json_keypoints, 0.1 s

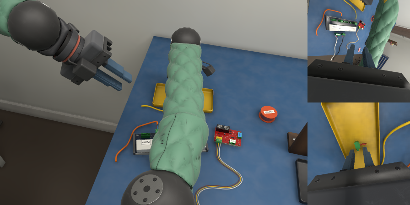R 855 382 22, -1 0 -100, -54 -84 0, 24. L 624 263 280, 66 -26 -71, 66 -26 71, 24. Camera 496 -177 728, 28 59 -75, 91 -42 1
{"right": {"points": [856.1, 381.9, 141.6, 867.2, 400.4, 21.5, 843.4, 363.3, 21.7]}, "left": {"points": [545.1, 293.5, 364.4, 638.7, 257.3, 295.0, 609.7, 268.6, 264.0]}}

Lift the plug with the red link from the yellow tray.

{"right": {"points": [856.3, 381.4, 138.8, 867.3, 400.0, 18.7, 843.5, 362.8, 18.8]}, "left": {"points": [544.9, 293.3, 364.5, 638.5, 257.1, 295.2, 609.6, 268.3, 264.1]}}
